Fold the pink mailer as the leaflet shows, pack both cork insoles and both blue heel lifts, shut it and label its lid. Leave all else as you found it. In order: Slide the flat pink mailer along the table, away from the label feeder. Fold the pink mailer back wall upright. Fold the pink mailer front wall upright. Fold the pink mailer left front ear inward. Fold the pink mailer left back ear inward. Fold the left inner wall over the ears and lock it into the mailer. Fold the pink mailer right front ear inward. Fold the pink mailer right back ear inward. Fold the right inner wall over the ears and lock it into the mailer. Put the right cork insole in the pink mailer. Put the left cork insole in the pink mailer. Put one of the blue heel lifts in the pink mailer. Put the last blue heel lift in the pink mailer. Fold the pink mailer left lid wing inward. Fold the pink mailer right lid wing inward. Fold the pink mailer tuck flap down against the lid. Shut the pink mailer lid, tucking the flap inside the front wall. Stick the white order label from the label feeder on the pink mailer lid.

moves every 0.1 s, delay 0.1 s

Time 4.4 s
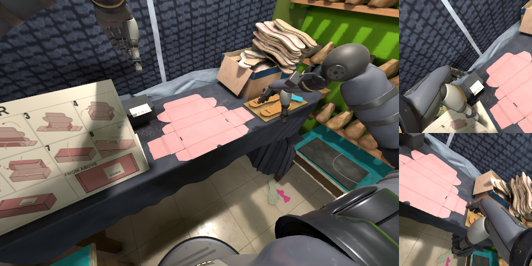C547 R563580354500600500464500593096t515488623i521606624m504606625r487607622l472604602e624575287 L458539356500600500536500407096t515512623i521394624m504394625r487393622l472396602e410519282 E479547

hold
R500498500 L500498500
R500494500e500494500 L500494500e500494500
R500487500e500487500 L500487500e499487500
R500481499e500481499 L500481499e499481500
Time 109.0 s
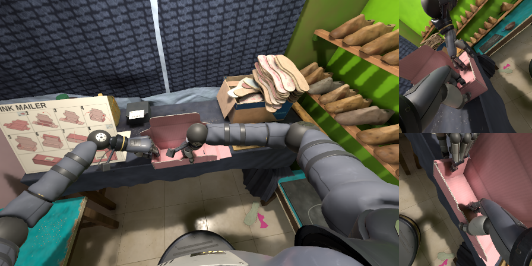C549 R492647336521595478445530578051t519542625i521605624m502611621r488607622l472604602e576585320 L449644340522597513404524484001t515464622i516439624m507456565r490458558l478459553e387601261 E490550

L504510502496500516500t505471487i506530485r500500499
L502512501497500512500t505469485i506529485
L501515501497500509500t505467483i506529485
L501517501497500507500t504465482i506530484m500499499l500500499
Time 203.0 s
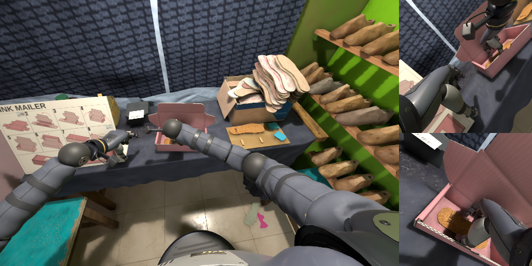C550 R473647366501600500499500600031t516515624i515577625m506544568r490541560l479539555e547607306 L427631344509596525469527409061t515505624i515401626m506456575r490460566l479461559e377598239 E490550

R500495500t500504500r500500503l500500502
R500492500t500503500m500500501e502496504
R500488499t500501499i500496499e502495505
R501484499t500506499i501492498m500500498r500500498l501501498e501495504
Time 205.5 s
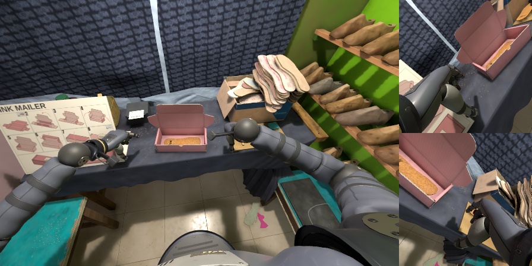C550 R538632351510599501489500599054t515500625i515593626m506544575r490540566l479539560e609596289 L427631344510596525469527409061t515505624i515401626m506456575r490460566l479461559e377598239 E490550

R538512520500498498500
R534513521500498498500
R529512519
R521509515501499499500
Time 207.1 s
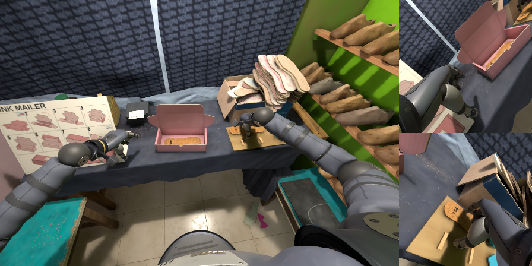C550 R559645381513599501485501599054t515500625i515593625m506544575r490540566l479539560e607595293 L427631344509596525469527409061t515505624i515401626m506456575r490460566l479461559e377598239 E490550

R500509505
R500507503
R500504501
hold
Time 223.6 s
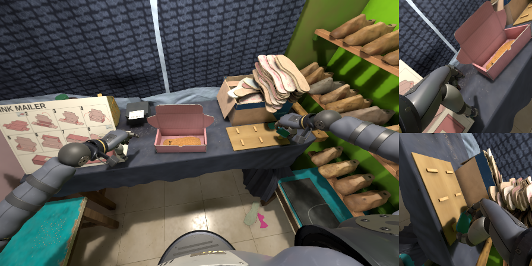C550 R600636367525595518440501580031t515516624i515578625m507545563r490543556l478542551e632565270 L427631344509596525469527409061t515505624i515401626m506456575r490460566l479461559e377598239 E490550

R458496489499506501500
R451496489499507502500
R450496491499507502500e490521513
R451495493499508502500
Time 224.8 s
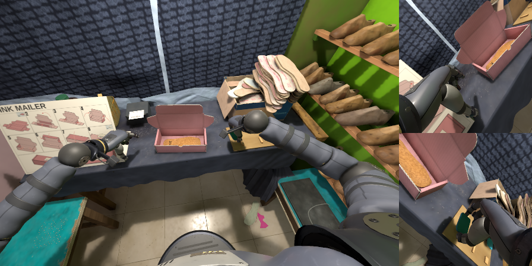C550 R536630359518598505473500596031t515516624i515578625m507545563r490543556l478542551e601599295 L427631344509596525469527409061t515505624i515401626m506456575r490460566l479461559e377598239 E490550

R444498499499509503500e447515525
R441500501499509503500e443513522
R437501502499509503500
R436501504500508503500
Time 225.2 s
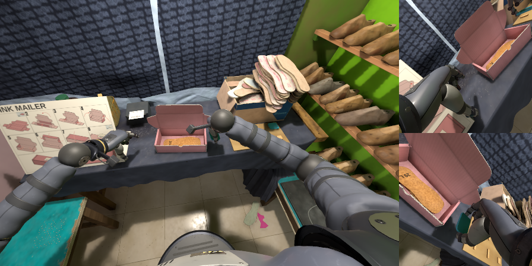C550 R511630359514599501487501599031t515516624i515578625m507545563r490543556l478542551e576605305 L427631344509596525469527409061t515505624i515401626m506456575r490460566l479461559e377598239 E490550

R437501506500508503500
R447502507500506502500
R459503507501504501500
R474509507501502501500
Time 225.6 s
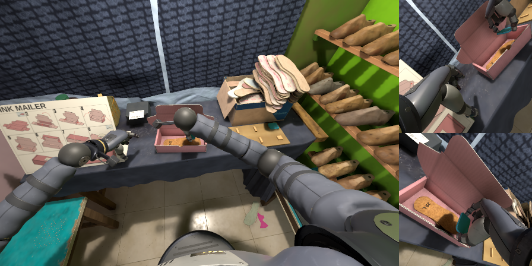C550 R486631361512599499497501600031t515516624i515578625m507545563r490543556l478542551e553605309 L427631344509596525469527409061t515505624i515401626m506456575r490460566l479461559e378598239 E490550

R485516506
R492523505e495502498
R495526504
R498525503
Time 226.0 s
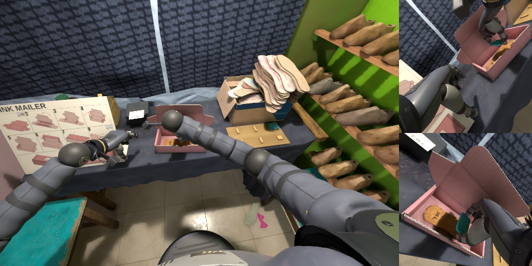C550 R479638364511599500498500600031t515516624i515578625m507545563r490543556l478542551e548605308 L427631344509596525469527409061t515505624i515401626m506456575r490460566l479461559e377598239 E490550

R499522502
R500517502
R500512501
R501507500
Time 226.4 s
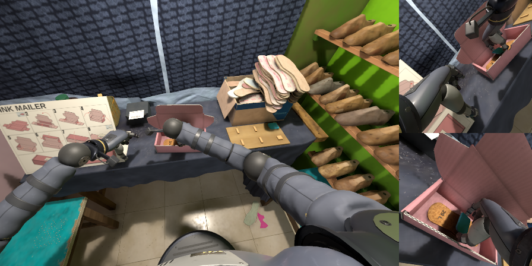C550 R479647365511599500498500600031t515516624i515578625m507545563r490543556l478542551e548607306 L427631344509596525469527409061t515505624i515401626m506456575r490460566l479461559e377598239 E490550

hold
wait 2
R500500500t500504500i500495500
Rt500501500i500499500
Rt500498500i500502500
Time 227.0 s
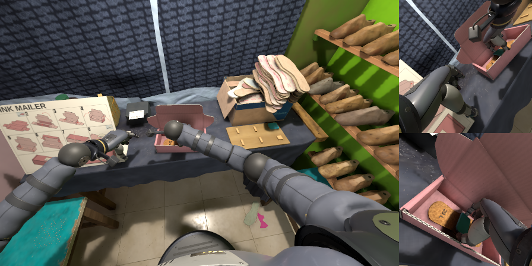C550 R479648365511599500498500600032t515515624i515579626m507545563r490543556l478542551e548608306 L427631344509596525469527409061t515505624i515401626m506456575r490460566l479461559e377598239 E490550

Rt500497500i500503500
hold
hold
R500498500m500499505r500498504l501498502
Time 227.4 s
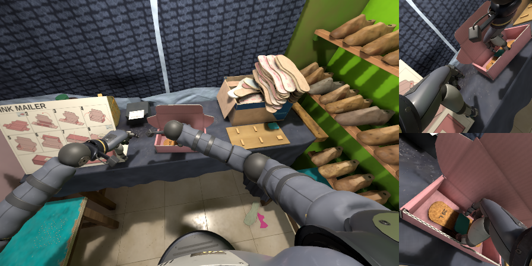C550 R479648365511599500498500600036t515513624i515581626m507545563r490543556l478542551e548608306 L427631344509596525469527409061t515505624i515401626m506456575r490460566l479461559e377598239 E490550

R500496500
R500495500
Rl500500501
Rl500500501
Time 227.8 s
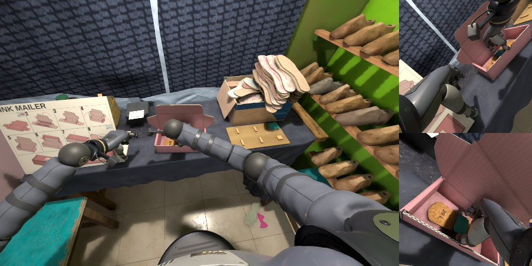C550 R479647365511599500498500600035t515513624i515582626m507544567r490541559l479540553e548607306 L427631344509596525469527409061t515505624i515401626m506456575r490460566l479461559e377598239 E490550

hold
Rl500500501
Rt500508500i500492500m500500507r500499506l500499506
R500499500t500512500i500488500
R500497500i500488500
R500495500t500503499i500496499l501500501
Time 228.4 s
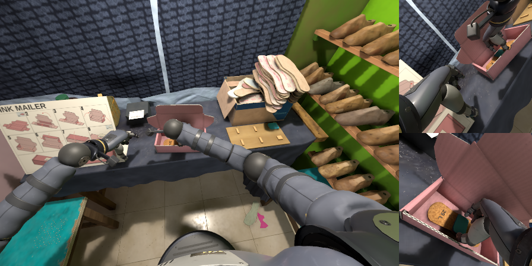C550 R479647365511599500498500600027t515518625i515575626m507544573r490540564l478539558e548607306 L427631344509596525469527409061t515505624i515401626m506456575r490460566l479461559e377598239 E490550

R500492499t501507498i501492498m500500498r500501498l501501498
R500488499t500499500i500498500m499500500r500500501l501500500
R500483499t500503500i500495500m500500499r500501500l500500499
R500480498t500504499i500494499m500500497r500500497l500500498
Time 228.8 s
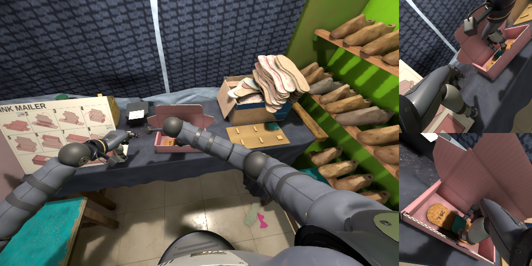C550 R479643365511599500498500600015t515526623i516566624m506544573r490540565l479539558e548606307 L427631344509596525469527409061t515505624i515401626m506456575r490460566l479461559e377598239 E490550

R502480496t500500501i500499500m500500501r500500501l500500501
R503481494t500499501i500503501
R504484492t500498501m500500502r500500502l500500502
R505488491m500500501r500500501e506497503
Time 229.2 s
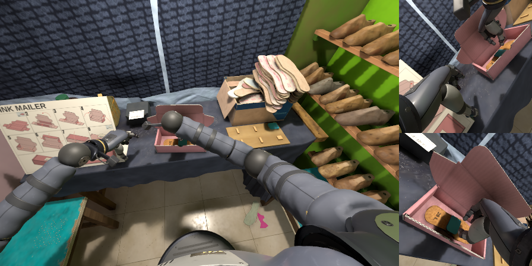C550 R480634363510599500498500600015t515525624i516566625m506544574r490540566l479539560e549605308 L427631344510596525469527409061t515505624i515401626m506456575r490460566l479461559e377598239 E490550

R505493493
hold
hold
hold
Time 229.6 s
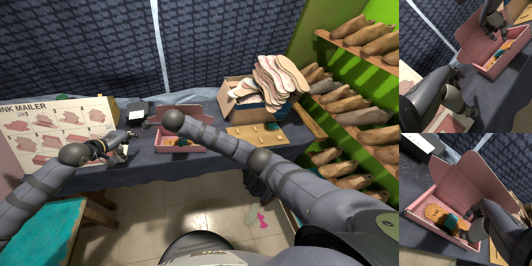C550 R481632361511599500498500600015t515525624i516568626m506543574r490540566l479539560e550604309 L427631344509596525469527409061t515505624i515401626m506456575r490460566l479461559e377598239 E490550

R507499499500499499500t500492500i500508500
R518499498500498497500t500484500i500516500
R534500497500497494500t500478500i500522500
R547501496500496492500
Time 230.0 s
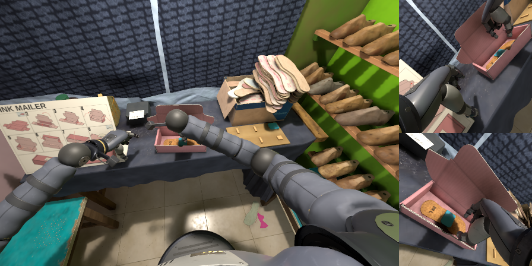C550 R489631360515599501496500600036t515512625i515582626m506543574r490540566l479539560e557605309 L427632344510596525469527409061t515505624i515401626m506456575r490460566l479461559e377598239 E490550

R560501495501495490500
R569500494501493489500e561494492
R577500493501492487500e568488488
R582500494502492486500e571483482
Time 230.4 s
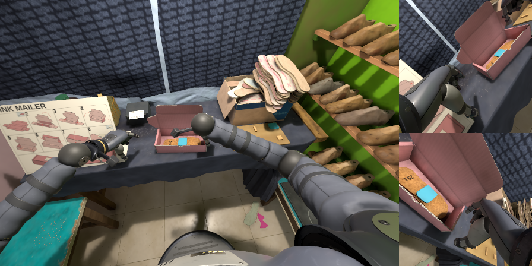C550 R514631358528596504488500599050t515502624i515591626m506543574r490540566l479539560e574604306 L427631344510596525469527409061t515505624i515401626m506456575r490460566l479461559e377598239 E490550

R584501494502491485500e571478475
R583501494503491485500e569471469
R580501496503491485500
R575501497504492486500
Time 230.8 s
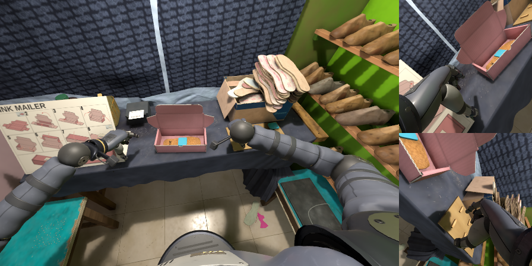C550 R554631355550586514473500596050t515502624i516591626m506543574r490540566l479539560e611591292 L427631344510596526469527409061t515505624i515401626m506456575r490460566l479461559e377598239 E490550

R566501499504492487500
R556501502504493488500
R548504507504493488500
R543507511505493488500
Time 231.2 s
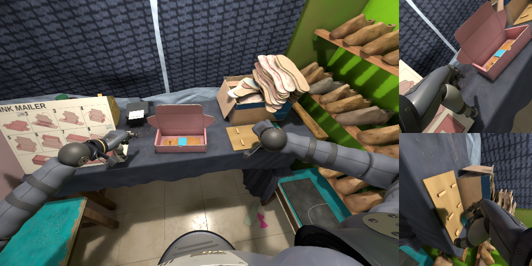C550 R577631356561576524463500593050t515502624i516591626m506543574r490540566l479539560e624580281 L427631344510596526469527409061t515505624i515401626m506456575r490460566l479461559e377598239 E490550

R539510515506493488500
R537513518506492489500
R533515518505493490500
R529514517505494491500
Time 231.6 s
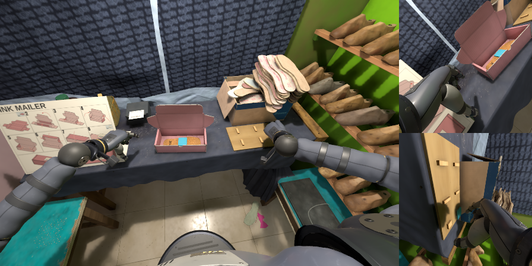C550 R596636364570560538452501588050t515502624i516591626m506543574r490540566l479539560e629574275 L427631344509596525469527409061t515505624i515401626m506456575r490460566l479461559e377598239 E490550

R520512514504495493500
R513508510503496495500
R506504504
hold
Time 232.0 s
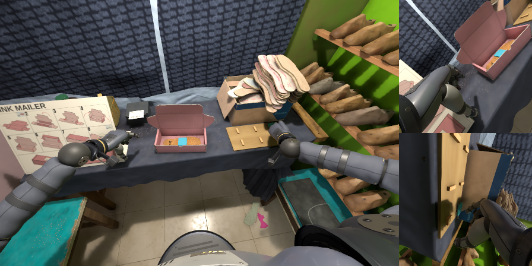C550 R603640369572553544448501585050t515502624i516591626m506543574r490540566l479539560e629575274 L427631344509596525469527409061t515505624i515401626m506456575r490460566l479461559e377598239 E490550

R500499500
hold
R500500501
R500504508e497503505
R500509516e493509510
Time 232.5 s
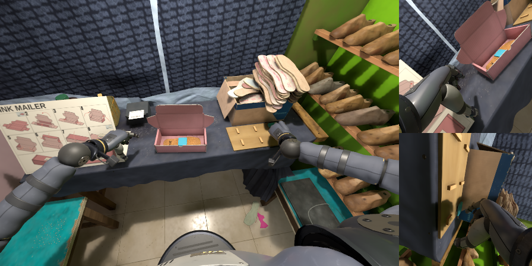C550 R603640369572553544448501585050t515502624i516591626m506543574r490540566l479539560e629575274 L427631344509596525469527409061t515505624i515401626m506456575r490460566l479461559e377598239 E490550

R501512525e489515513
R500513530e485519516
R499510533e484516517
R499508530e484514517
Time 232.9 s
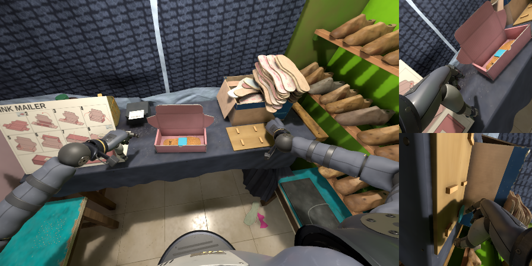C550 R603645380572553544448501585050t515502624i516591626m506543574r490540566l479539560e624581280 L427631344509596525469527409061t515505624i515401626m506456575r490460566l479461559e377598239 E490550

R499507521e488511512
R499508511e492508507
R500508505
R500506503501500500500
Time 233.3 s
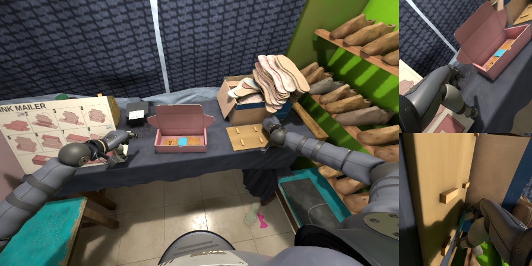C550 R603649389572553544448501585050t515502624i516591626m506543574r490540566l479539560e618586285 L427631344509596525469527409061t515505624i515401626m506456575r490460566l479461559e377598239 E490550

R500504501
hold
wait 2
Rt500509500i500494500
Rt500512500i500490500
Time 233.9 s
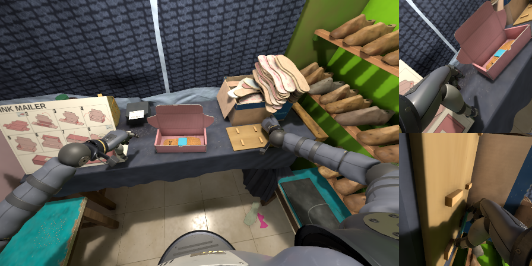C550 R603650389572553544448500585050t515502624i516591626m506543574r490540566l479539560e618587286 L427631344509596525469527409061t515505624i515401626m506456575r490460566l479461559e377598239 E490550

Rt500512500i500490500
Rt500511500i500490500
Rt500510500i500489500
Rt500501500i500496500
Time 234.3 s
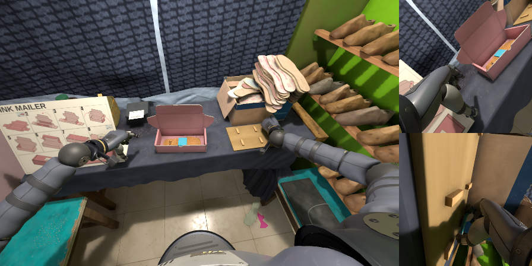C550 R603650389572553544448500585032t515515624i516580626m506543574r490540566l479539560e618587286 L427631344509596525469527409061t515505624i515401626m506456575r490460566l479461559e377598239 E490550

Rt500502499i500496499m500500499r500500499l500500499
Rt501507498i501493498m500500497r500500497l501500497
hold
Rt500510499i500492499m500500497r500500497
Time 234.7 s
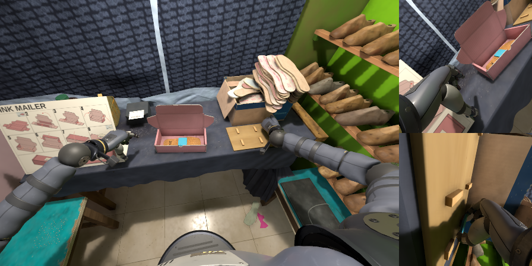C550 R603650389572553544448500585027t515518624i516575625m506544572r490540565l479539558e618587286 L427631344509596525469527409061t515505624i515401626m506456575r490460566l479461559e377598239 E490550

R499500501t500509499m500500497r500500497l501500497
R499500502m500500497r500500497
R499500502t501508499m500500497r500500497
R499499502m500500497r500500497l500500498
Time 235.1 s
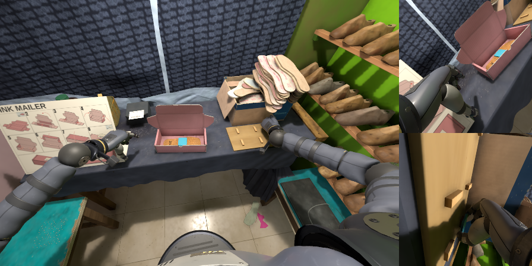C550 R603650389572553544448500585026t515519624i515575625m506544569r490540561l479539555e617587286 L427631344509596525469527409061t515505624i515401626m506456575r490460566l479461559e377598239 E490550

hold
Ri501492499m500500497r500501497l500501498
hold
hold
R500498499t500508499m500501498r499501499l500501499
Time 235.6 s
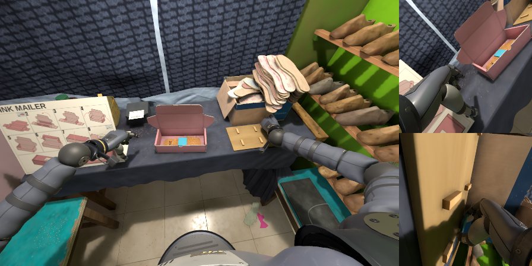C550 R602650390572553544448500585026t515518624i515575625m506544565r491541557l479540552e617587286 L427631344509596525469527409061t515505624i515401626m506456575r490460566l479461559e377598239 E490550

R500494498
R501492492
R502492483r500501499l500501499
R502492472
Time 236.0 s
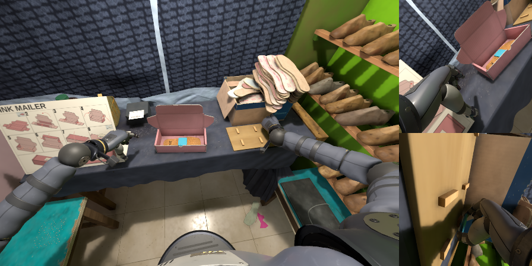C550 R602648388572553544448500585026t515518624i515575625m506545563r490541557l479541551e619586285 L427631344509596525469527409061t515505624i515401626m506456575r490460566l479461559e377598239 E490550

R499489462
R498486460
R497487464
R497491475
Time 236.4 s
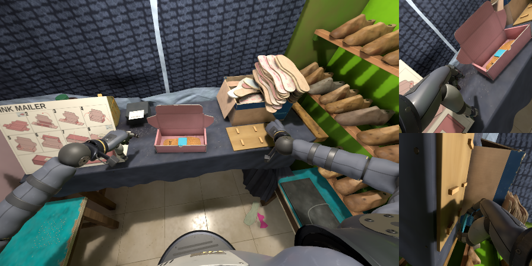C550 R602643372572553545447500585027t515518624i515575625m506545563r490542556l478542551e627577276 L427631344510596525469527409061t515505624i515401626m506456575r490460566l479461559e377598239 E490550

R498496489
hold
hold
R500500500
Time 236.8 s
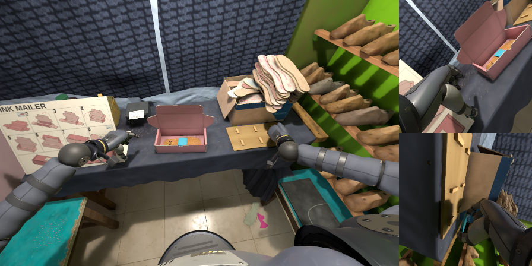C550 R601641367572553544448500585027t515518624i515575625m506545563r490542556l478542551e628576274 L427631344509596525469527409061t515505624i515401626m506456575r490460566l479461559e377598239 E490550

R495498498
R487496496499501501500
R475492493499502502500
R462489490498503503500e491510512
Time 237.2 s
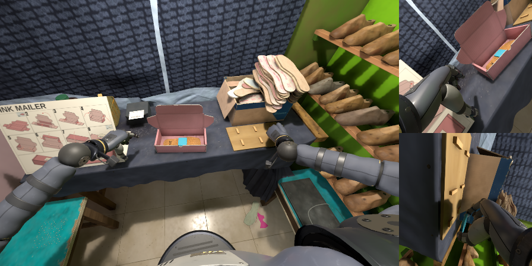C550 R598640366572554543449500586027t515518624i515575625m506545563r490542556l478542551e627577275 L427631344509596525469527409061t515505624i515401626m506456575r490460566l479461559e377598239 E490550

R454488489498504503500
R450488490498504503500
R450490492498504503500
R452491494498504504500
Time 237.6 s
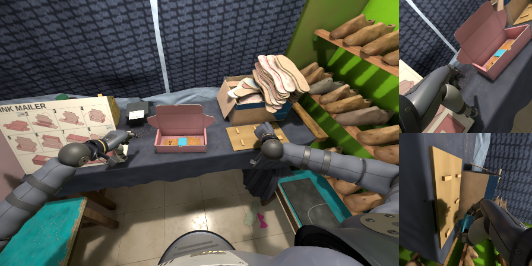C550 R578635362572558538453500588027t515518624i515575625m506545563r490542556l478542551e620586283 L427631344509596525469527409061t515505624i515401626m506456575r490460566l479461559e377598239 E490550

R451493496498505504500
R449494496498505505500e463525526
R447494497497505505500
R447494497497505505500
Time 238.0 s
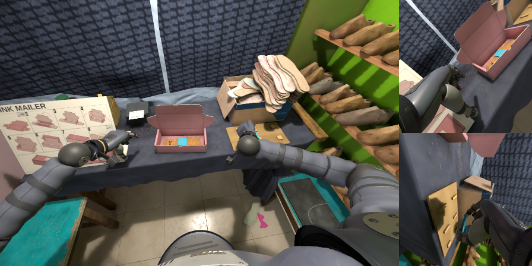C550 R556632360570564531459500591027t515518624i515575625m506545563r490542556l478542551e604597293 L427631344509596525469527409061t515505624i515401626m506456575r490460566l479461559e377598239 E490550

R447495497498506505500
R448495498498506505500
R449496498498505505500e451512518
R452497499499505505500e454508515
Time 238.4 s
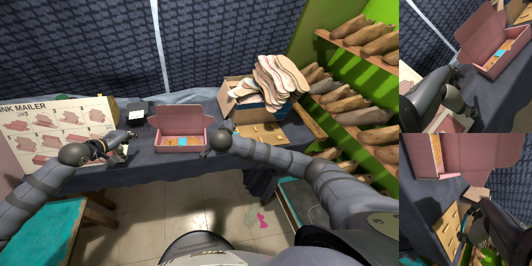C550 R533630358567571523467501594026t515518624i515575625m506545563r490542556l478542551e583605302 L427631344509596525469527409061t515505624i515401626m506456575r490460566l479461559e377598239 E490550

R454499500499505505500e455506512
R455500502498504505500
R457500504499504506500
R459500506499505505500
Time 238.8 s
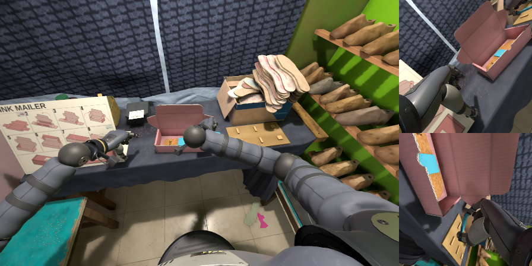C550 R513630359563576517474501596026t515518624i515575625m506545563r490542556l478542551e563607306 L427631344509596525469527409061t515505624i515401626m506456575r490460566l479461559e377598239 E490550

R463501508499504504500
R469501509499503503500
R477506508500501503500
R484513508
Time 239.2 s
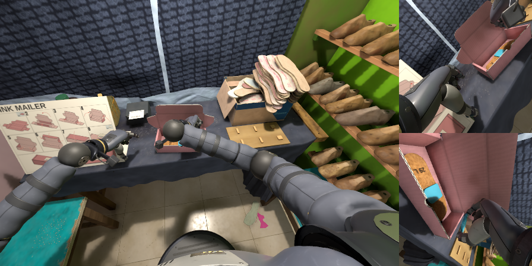C550 R498631362560579512480501598026t515518624i515575625m506545563r490542556l478542551e549606308 L427631344509596525469527409061t515505624i515401626m506456575r490460566l479461559e377598239 E490550

R490520507
R493524506500500500500
R496525505
R498523503
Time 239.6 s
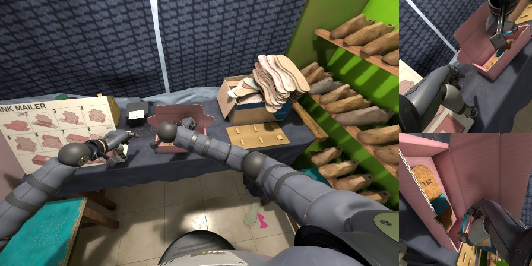C550 R494640365559580512480501598026t515518624i515575625m506545563r490542556l478542551e545607306 L427631344509596525469527409061t515505624i515401626m506456575r490460566l479461559e377598239 E490550

R500518502e500502498
R500513501e501501499
R501508501
R500504500
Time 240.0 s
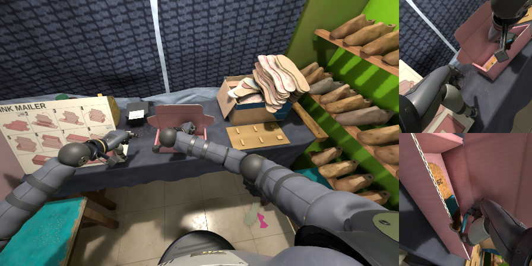C550 R494646366559580512479501598026t515518624i515575625m506545563r490542556l478542551e545608305 L427631344509596525469527409061t515505624i515401626m506456575r490460566l479461559e377598239 E490550

hold
hold
hold
Rt500504500i501496500
Rt500501500i500499500
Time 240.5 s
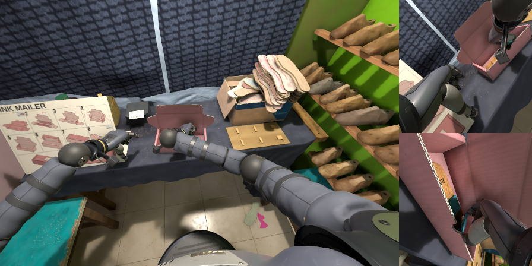C550 R494647366559580512479501598027t515518624i515575625m506545563r490542556l478542551e545608305 L427631344509596525469527409061t515505624i515401626m506456575r490460566l479461559e377598239 E490550

Rt500499500i500502500
Rt500497500i500503500
hold
hold
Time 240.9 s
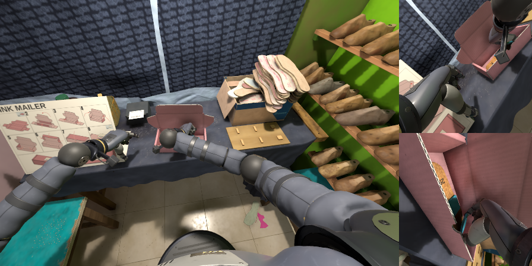C550 R494647366559580512479501598030t515516624i515577625m506545563r490542556l478542551e545608305 L427631344509596525469527409061t515505624i515401626m506456575r490460566l479461559e377598239 E490550

Rm500499505r500500503l500498504
hold
R500499500m500499505r500500503
R500497500r500500502
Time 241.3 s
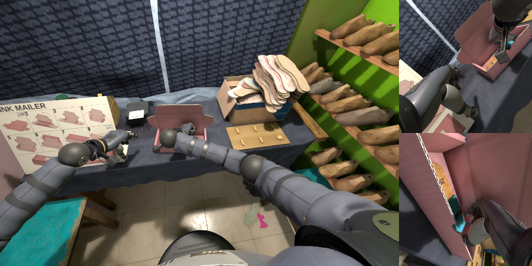C550 R494647366559580512479501598031t515515624i515578626m506544568r490542559l478540554e545608305 L427631344509596525469527409061t515505624i515401626m506456575r490460566l479461559e377598239 E490550

R500496500r500499503l501500501
Rm500500503r500498503l501499502
Rm500500504r500498503l501499503
Rm500500504r500499503
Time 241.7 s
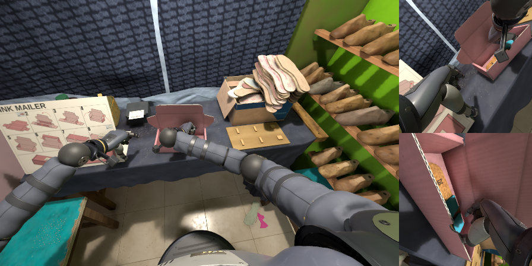C550 R494646366559580512479501598031t515515624i515578626m506543571r490540562l479539556e545608305 L427631344509596525469527409061t515505624i515401626m506456575r490460566l479461559e377598239 E490550

Rm500500503l500500502
R500499499t501509500i500495500r500500503l500500502
R500498499t501510500
R500497500t500505500i500495500
R500495500t500503500i500495500
